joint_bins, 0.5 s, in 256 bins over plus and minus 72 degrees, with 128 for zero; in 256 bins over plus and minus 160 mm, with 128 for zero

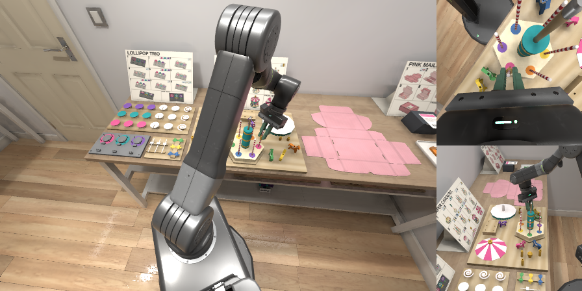R joints 55 46 74 7 79 18, 310 -418 124, -9 33 -94, 97 26 0, 13. Torso joints 428. Camera -98 -32 685, 59 -24 -77, -38 -92 0

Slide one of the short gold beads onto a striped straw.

128 135 131 129 118 127 23 128
